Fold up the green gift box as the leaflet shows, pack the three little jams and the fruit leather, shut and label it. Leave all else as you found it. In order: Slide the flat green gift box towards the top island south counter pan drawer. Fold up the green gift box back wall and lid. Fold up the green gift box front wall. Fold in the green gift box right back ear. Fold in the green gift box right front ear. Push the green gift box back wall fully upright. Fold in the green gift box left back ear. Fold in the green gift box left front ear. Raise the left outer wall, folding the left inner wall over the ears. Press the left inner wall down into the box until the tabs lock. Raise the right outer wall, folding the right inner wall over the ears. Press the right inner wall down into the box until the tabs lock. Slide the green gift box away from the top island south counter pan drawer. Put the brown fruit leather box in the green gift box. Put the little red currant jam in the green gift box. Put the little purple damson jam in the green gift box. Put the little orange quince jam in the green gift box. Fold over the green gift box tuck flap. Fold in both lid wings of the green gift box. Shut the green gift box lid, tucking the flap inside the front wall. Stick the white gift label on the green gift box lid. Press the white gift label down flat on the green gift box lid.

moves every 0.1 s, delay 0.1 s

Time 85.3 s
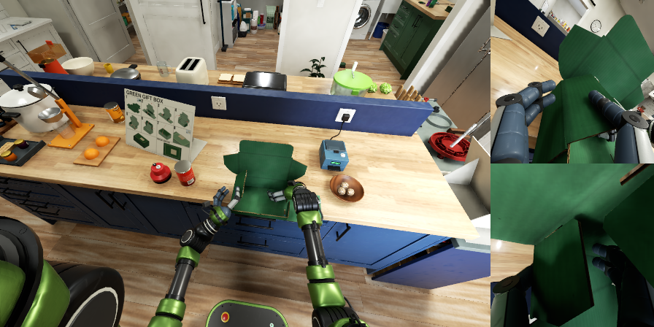C550 R537696373447570548427492432060t500461646i512538646m488538647e559659249 L487676359529500596578442476049t500534645i512467646m488467647e447658230 E508550

Ri500491501 L511515510499489504500
L508511514499493505500
L506507516500497504500
Rt500500499 L504504518500499503500
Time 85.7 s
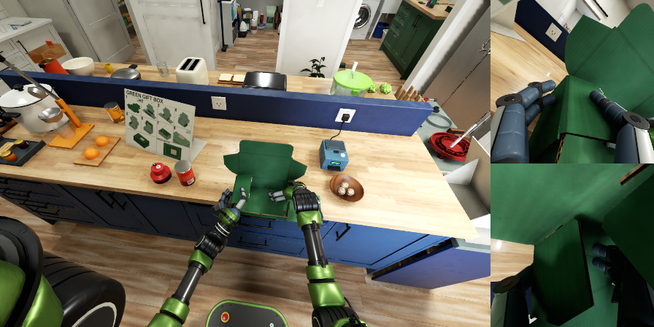C550 R537696373447570548427492432060t500461646i512538646m488538647e559659249 L491681361515501599581443489051t500535645i512467646m488467647e445658232 E508550

Ri500492500 L503503518
L502502515500500502500
Lt500498500
Rt500502500i500496501 Lt500497500
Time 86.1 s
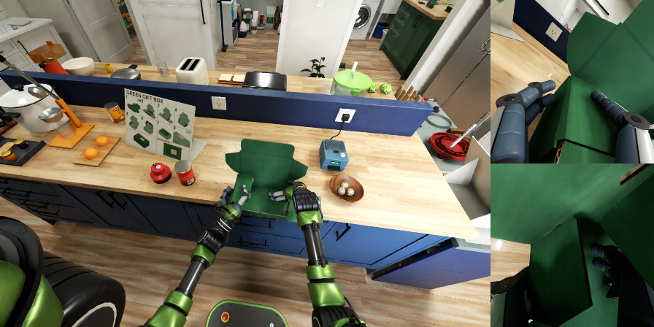C550 R537696374447569549427492432059t500460645i512534646m488538647e559659249 L492682366514502599583445489052t500536646i512467646m488467647e446659237 E508550

Rt500502501i500497501
Lt500497500
Ri500497502
Ri500498501 Lt500497500
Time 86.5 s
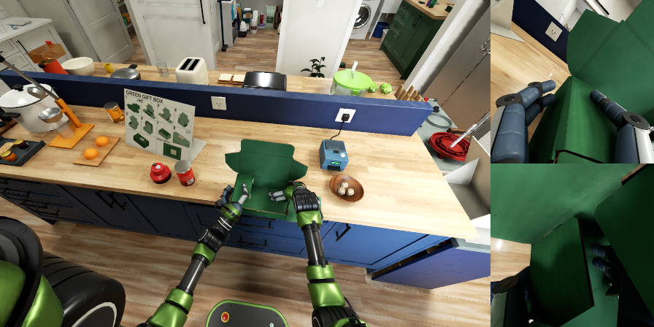C550 R537696373447569549427492432059t500461645i512535646m488538647e559659249 L492682367514502599583445489051t500535646i512467646m488467647e446659237 E508550

R501513497
R501515497i500499501 Lt500497500
Ri500499502 Lm500500499
R501516497i500500502 Lt500497500
hold
Ri500501502
hold
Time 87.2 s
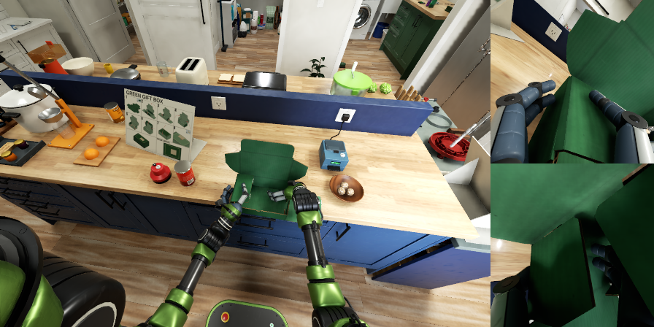C550 R537696374447569549427492432058t500461646i512536646m488538647e558659249 L492682367514502599583446489050t500534646i512467646m488467646e446659237 E508550

Ri500502502
Ri500502503
Ri500503503 Lt500497499m500500501
R501516496500503496500 L501500505500502500500
R501516495500506496500i500504503 L503500508500504500500
R501516494500508497500 L503500509500504500500
R502516494500508497500t500500499i500505502
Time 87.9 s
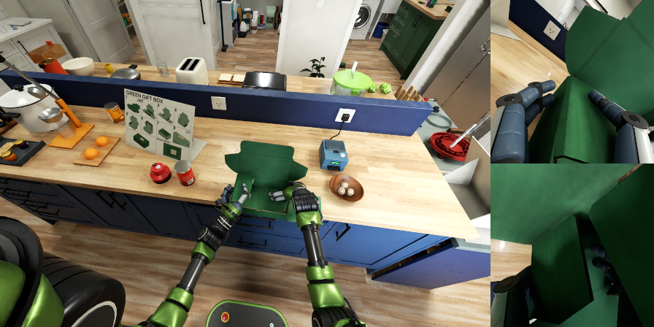C550 R537696373449569550425492435058t500461646i512535646m488538647e558659248 L492682368517502599583445487049t500533645i512467646m488467647e446659238 E508550

Rt500501500 Lt500499500
Rt500501500i500507502
R501516496t500502500i500507503 L501500503t500500501
Ri500507503 Lm500501500
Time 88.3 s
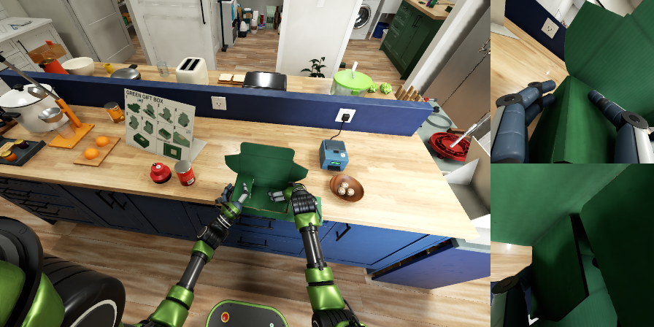C550 R537696373451569553422492438060t500459646i512536646m488538647e558659247 L493682368519502598583446486049t500533645i512467646m488467647e447659239 E508550

Ri500508503 Lt500501500
Rt500503500
Ri500509503 L502501504500501503500
L503502504498502509500
Rt500503500i500510503 L504504504496504514500
Rt500504500 L504506503494504517500t500501500m500501499
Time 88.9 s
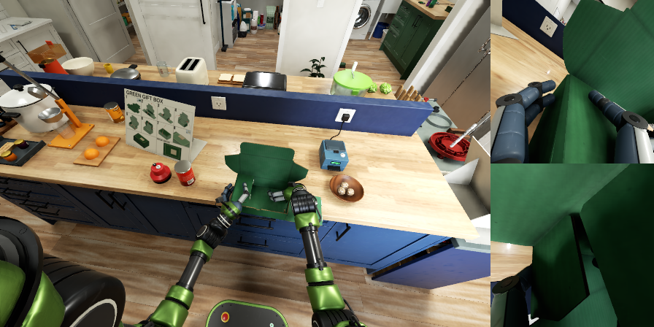C550 R537696373451569553422492438060t500460646i512536646m488538647e558659247 L493683369520505598585450485049t500533645i512467646m488467647e447659239 E508550

Ri500511503 L504507502492505518500
L503508500491504518500
L501507499492503514500
Rt500502499i500511502 L500505499495502509500t500500501m500503500
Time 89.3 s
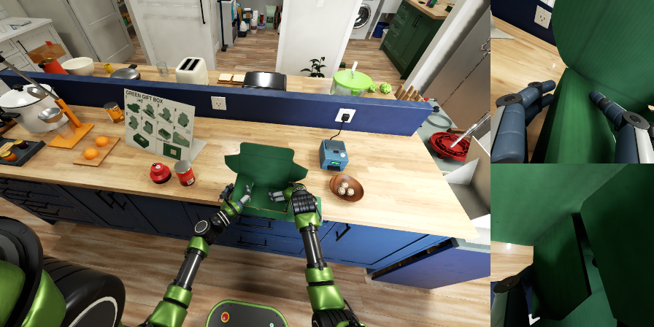C550 R537696373451569553422492438059t500461646i512537646m488538647e558659247 L494685369523517596593466484051t500534645i512467646m488466646e447659237 E508550

Ri500511502
Ri500511502
Ri500511502
R500516495500502496500t500501500i500512502
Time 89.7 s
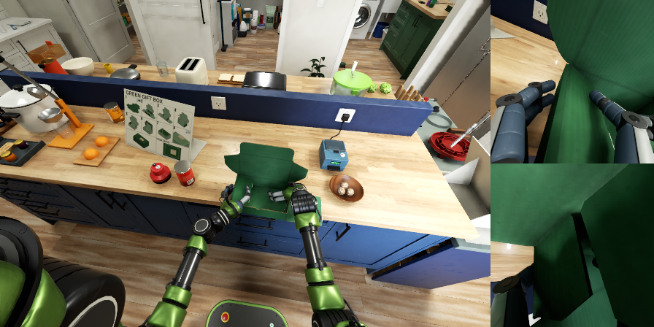C550 R537696373451569553422491438058t500462645i512537646m488538647e558659247 L494686368523521595594471484051t500535646i512467646m488466647e447659237 E508550

Lm500503500
Lt500499499
R499516495t500501500
L500501501499500501500i500504500m500501500
Rt500501500 L500502501494502505500i500505500
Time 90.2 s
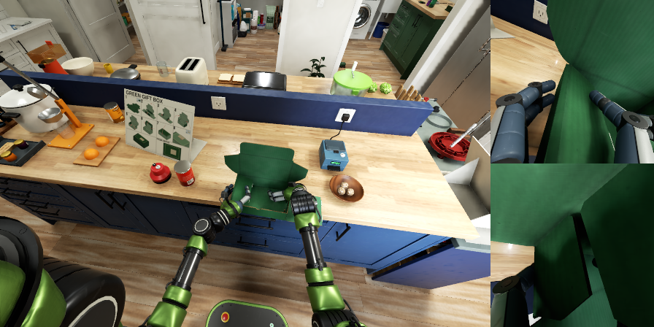C550 R538696373451569553421492439059t500461645i512538646m488538647e558659247 L494686368523521595594471484051t500535646i512467646m488467647e447659237 E508550

L500503502489503510500
Rt500501500 L499504503485504514500i500505500m500501500
Ri500512503 L498505505484504516500i500501500
Rt500501500 L498506507483503517500t500490498i500507498m500509498
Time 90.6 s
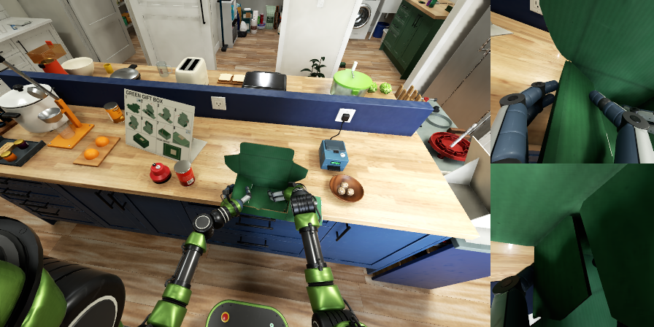C550 R538696373451569553421492439059t500461645i512538646m488538647e558659247 L494687369524532592596478483048t500534645i512472646m488466647e447659237 E508550

Ri500513503 L498507509482502517500t500480495i500514496m500516496
Rt500501500 L498508511482501517500t500475492i500519494m500519495
L499508512482501517500t500481494i500518495
Ri500514502 L501509513482500517500t500488497i500519495m500516497
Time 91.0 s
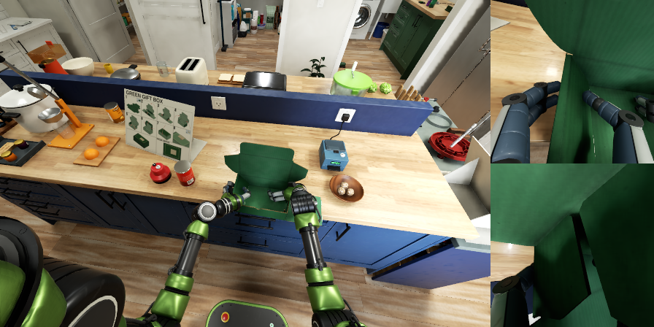C550 R538696373451569553421492439060t500461646i512537647m488538647e558659247 L494689371518554583598493483026t500520642i512478644m488476644e448660244 E508550

L503510512483500518500t500497501i500512499m500509499
L504513511483499518500t500502503i500507500m500504500
Rt500502500i500515502 L504516511485499518500t500505503i500505500m500501501
L503513508489499513500t500505503i500504500m500499501
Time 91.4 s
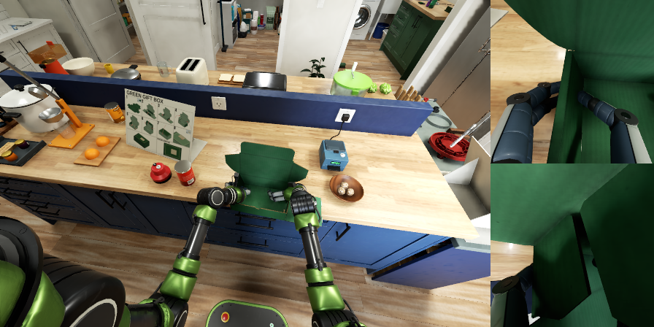C550 R538696373452569554421492439060t500460646i512537647m488538647e558659248 L493691374505571571598510483018t500516642i512480645m488481644e451660256 E508550

Rt500502500i500515502 L501509505t500504502i500503500m500498501
Ri500515502 Lt500503501i500503499m500497501
Lt500503501
Li500502500
